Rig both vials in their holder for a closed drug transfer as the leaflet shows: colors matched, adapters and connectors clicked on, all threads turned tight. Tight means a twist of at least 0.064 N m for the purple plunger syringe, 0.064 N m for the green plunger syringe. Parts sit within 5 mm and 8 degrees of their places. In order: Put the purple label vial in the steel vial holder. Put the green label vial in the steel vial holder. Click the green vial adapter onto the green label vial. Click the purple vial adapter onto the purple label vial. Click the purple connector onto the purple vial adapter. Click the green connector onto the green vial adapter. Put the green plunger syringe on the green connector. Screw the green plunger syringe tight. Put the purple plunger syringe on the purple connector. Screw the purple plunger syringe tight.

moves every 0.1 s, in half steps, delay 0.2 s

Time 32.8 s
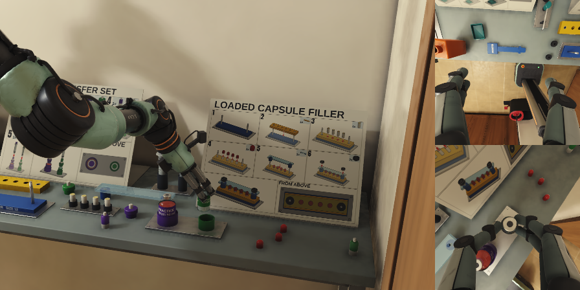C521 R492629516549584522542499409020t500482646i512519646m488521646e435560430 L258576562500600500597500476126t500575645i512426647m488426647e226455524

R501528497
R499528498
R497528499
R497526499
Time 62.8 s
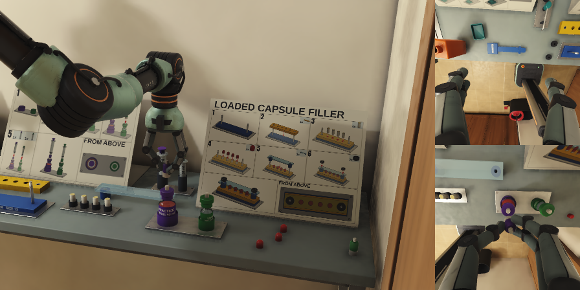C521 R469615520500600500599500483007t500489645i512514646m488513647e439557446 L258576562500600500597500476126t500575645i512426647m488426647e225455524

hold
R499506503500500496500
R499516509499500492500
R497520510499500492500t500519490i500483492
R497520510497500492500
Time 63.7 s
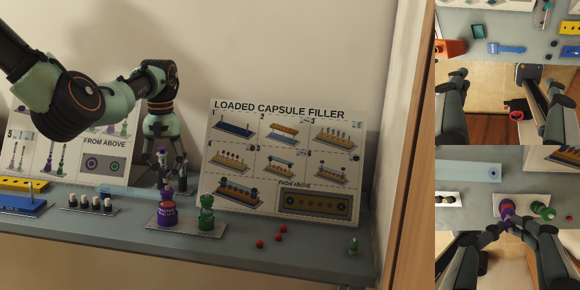C521 R469620522506600498598494483007t500489645i512513646m488513647e435561450 L258576562500600500597500476126t500575645i512426647m488426647e226455524

R499524496
R497528497
R496530495t500522488i500482492m500479490
R495530493t500525486i500479491m500477489
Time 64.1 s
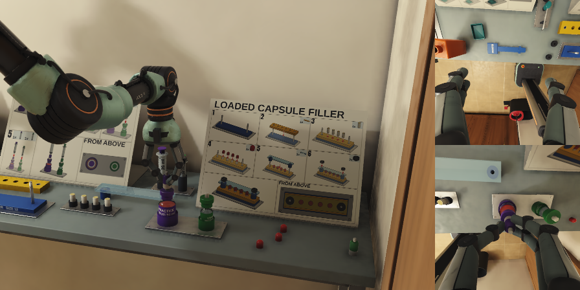C521 R469624522506600498598494483007t500489645i512513645m488513646e434562450 L258576561500600500597500476126t500575645i512426647m488426647e225455524

R495528493t500528483i500478490m500475488
hold
R498520494
R499514496
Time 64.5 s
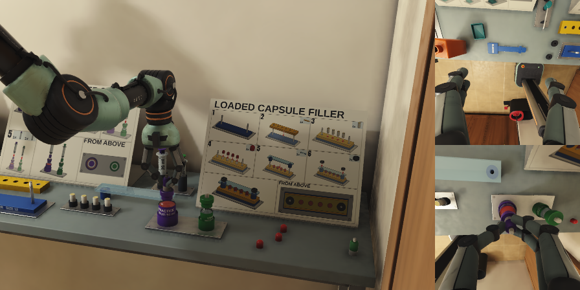C521 R469625522507600499598493483006t500490644i512514645m488513646e433562451 L257576561500600500597500476126t500575645i512426647m488426647e226455524

R500506496
R500502496
R500500496
hold
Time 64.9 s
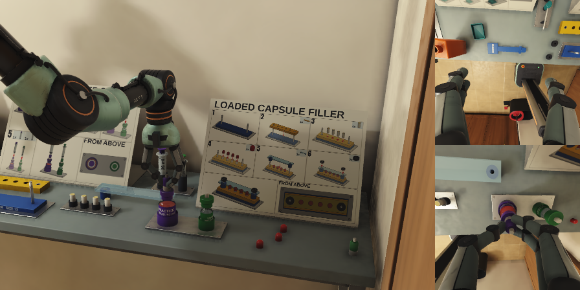C521 R469625522507600498598493483006t500490644i512514645m488513646e433563451 L258576562500600500597500476126t500575645i512426647m488426647e226455524

R499502496
hold
Rt500521488i500483493m500481492
Rt500508497i500494498m500493498
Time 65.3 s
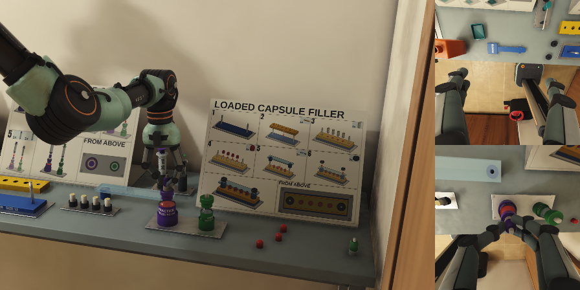C521 R469625522506600498598494483006t500490644i512514645m488513646e433562450 L258576562500600500597500476126t500575645i512426647m488426647e225455524

R499500496t500499500i500501500m500501500
Rt500498500i500502500m500502500
Rt500497500i500503500m500503500
Rt500497500i500503500m500503500
hold
R499494498t500496500i500503500m500503500
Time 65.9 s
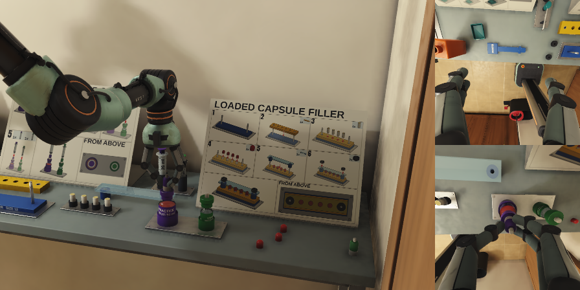C521 R469625522506600498598494483012t500487644i512517646m488516647e433562450 L258576562500600500597500476126t500575645i512426647m488426647e225455524

R497476499t500487501i500511501m500511500
R499460496501498497500t500487501i500511501
R503462480506482487500t500490501i500507501
R509478460511462477500t500495500
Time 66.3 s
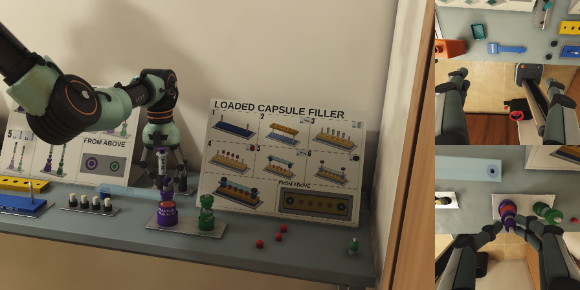C521 R469624522506600498598494483022t500481645i512521646m488521647e434562450 L258576562500600500597500476126t500575645i512426647m488426647e225455524

R519496446510448471500
R526506443508442469500
R536516446500440472500
R543522448492440473500
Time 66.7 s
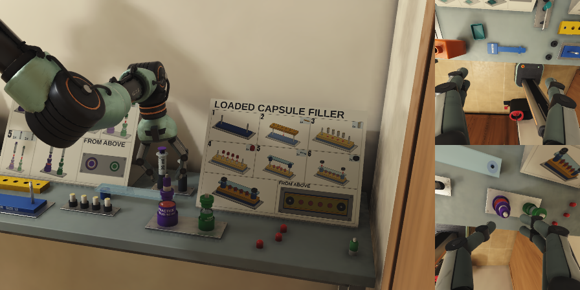C521 R471619516519598506598480505040t500471645i512528647m488528647e438558435 L258576562500600500597500476126t500575645i512426647m488426647e225455524

R550526450487440475500
R553528448482442479500
R558530449477444483500
R557528451474448488500
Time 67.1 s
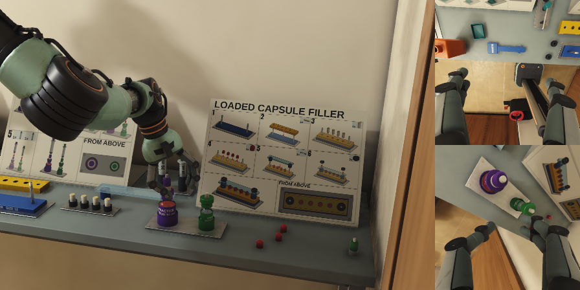C521 R480623505533593514581464546040t500471645i512528647m488528647e443549422 L258576561500600500597500476126t500575645i512426647m488426647e226455524

R548522461478458493500
R535516472484470497500
R519508487491484499500
hold
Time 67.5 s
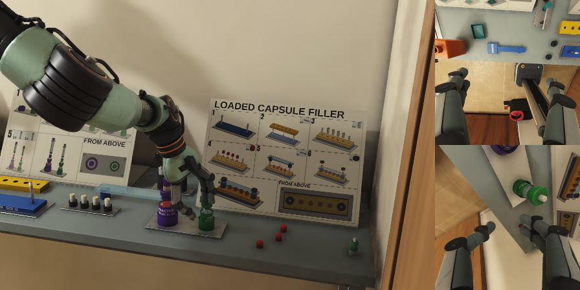C521 R491629496537592512555468577040t500471645i512528647m488528647e445545419 L258576561500600500597500476126t500575645i512426647m488426647e226455524

hold
hold
hold
hold
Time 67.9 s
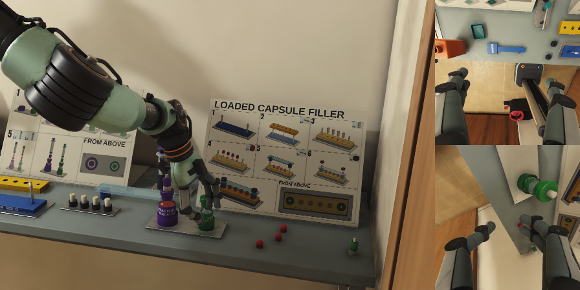C521 R494631495536593511549471582040t500471645i512528647m488528647e445545420 L258576562500600500597500476126t500575645i512426647m488426647e226455524

B501497500
B504489500
R499498498 B509477500
B514465500
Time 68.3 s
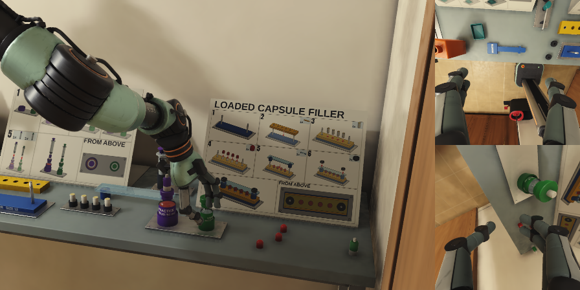C521 R494630494536592511550471582040t500471645i512528647m488528647e445545420 L258576562500600500597500476126t500575645i512426647m488426647e226455524

B517454500
B520445500
B523439501
B524437501
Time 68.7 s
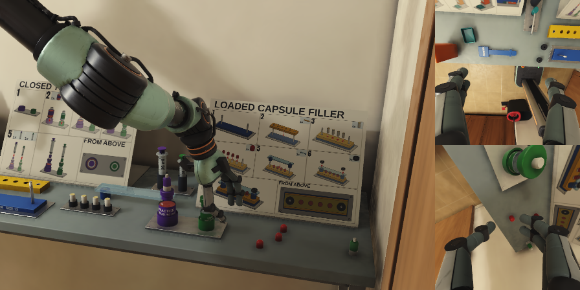C521 R510630497537592511550471582040t500471645i512528647m488528647e459546422 L274576564500600500597500476126t500575645i512426647m488426647e240455526

B523438500
B522442500
B520449500
B517455500
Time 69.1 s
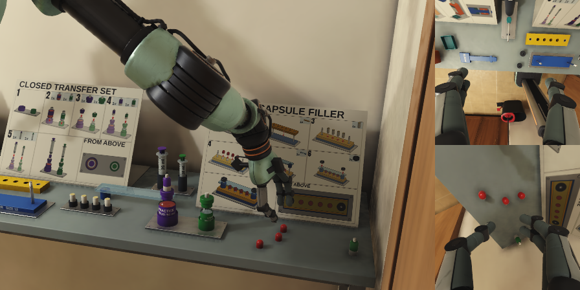C521 R539631500536593511550471582040t500471645i512528647m488528647e487545425 L303576567500600500597500476126t500575645i512426647m488426647e267455529

B513465500
B509477500
B504490500
hold
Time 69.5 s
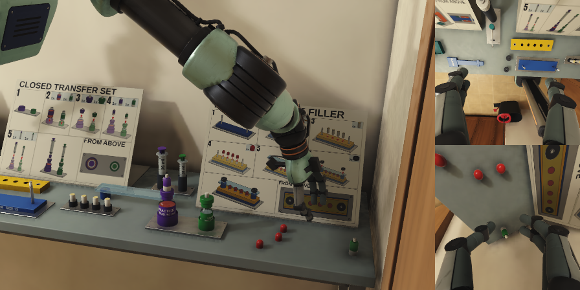C521 R557631502536593511550471582040t500471645i512528647m488528647e507545427 L322576569499600500597500476126t500575645i512426647m488426647e286456531

hold
hold
hold
hold
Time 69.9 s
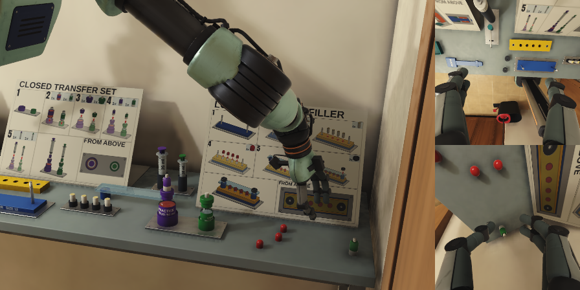C521 R557630502537592511549471582040t500471645i512528647m488528647e509545427 L321576569500600500597500476126t500575645i512426647m488426647e289456531

hold
hold
hold
hold
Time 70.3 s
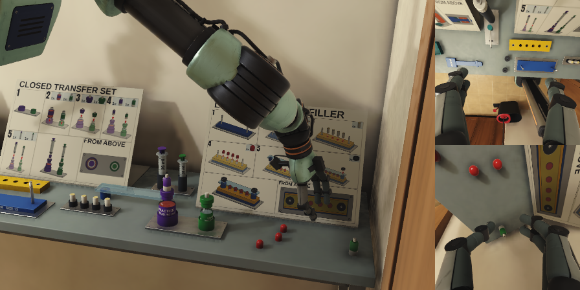C521 R558631502536593511550471582040t500471645i512528647m488528647e509545428 L322576569500600500597500476126t500575645i512426647m488426647e290455531

hold
R508502493496494500500
R520508486492486501500
R530512478485476501500
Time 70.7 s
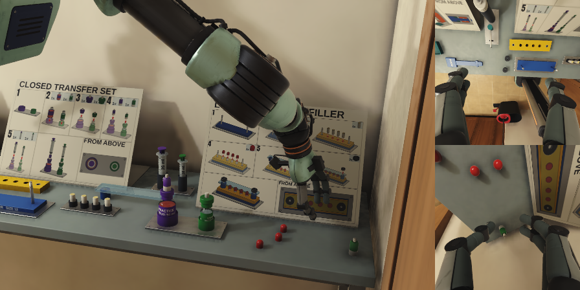C521 R558630502536593511549471582040t500471645i512528647m488528647e509545428 L322576569500600500597500476126t500575645i512426647m488426647e289455531

R537514474482470502500
R541514472478468504500
R541514472479470506500
R540512470479470506500
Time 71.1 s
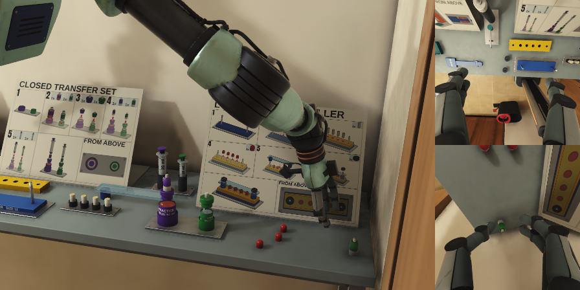C521 R564634498533594507534481592040t500471645i512528647m488528647e509546430 L322576569500600500597500476126t500575645i512426647m488426647e290455531

R536510472481470507500
R528508477485476506500
R519506482490482502500
R507502489496490500500
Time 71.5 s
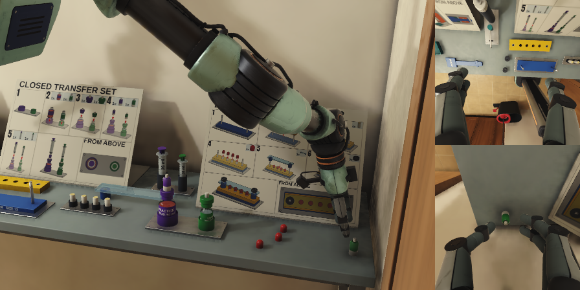C521 R573637492528596499514496599040t500471645i512528647m488528647e510548435 L322576569500600500597500476126t500575645i512426647m488426647e289455531

R502498495
hold
R497496499500500500500
R499500498t500504501i500495500m500495500
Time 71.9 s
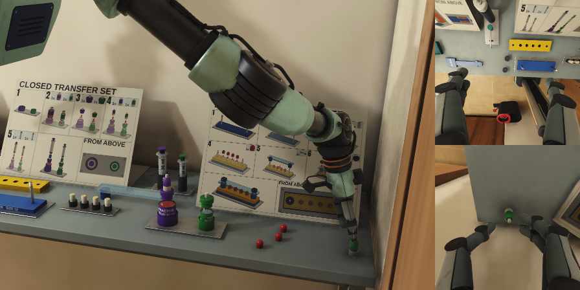C521 R574637490528596498508500600040t500471645i512528647m488528647e510549437 L322576569500600500597500476126t500575645i512426647m488426647e289455531

R506514500i500494500
R511530500t500505500i500494500m500495500
R510538498t500506500i500494500m500494500
R510538498t500506500i500494500m500495500
R508530497t500506500i500494500m500494500
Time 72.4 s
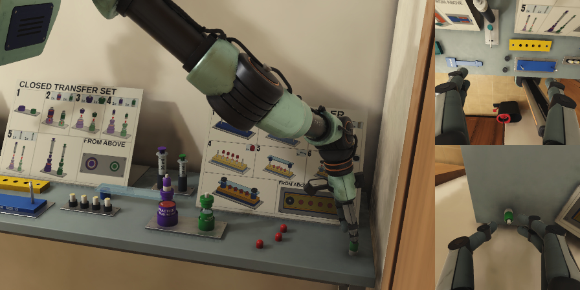C521 R576641491527596498508500600032t500474646i512523647m488524647e508551441 L322576569500600500597500476126t500575645i512426647m488426647e289455531

R504518499t500506500i500494500m500494500
R501508497t500506500i500494500m500494500
Rt500506500i500494500m500494500
Rt500506500i500494500m500494500
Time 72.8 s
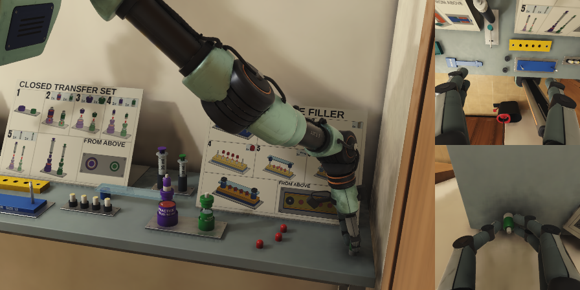C521 R578647491527596498508500600018t500482646i512517647m488518647e506554448 L322576569500600500597500476126t500575645i512426647m488426647e289455531

R499498498t500502499i500498499m500499499
Rt500513494i500490495m500490496
Rt500524486i500481490m500482491
Rt500531481i500475487m500475488
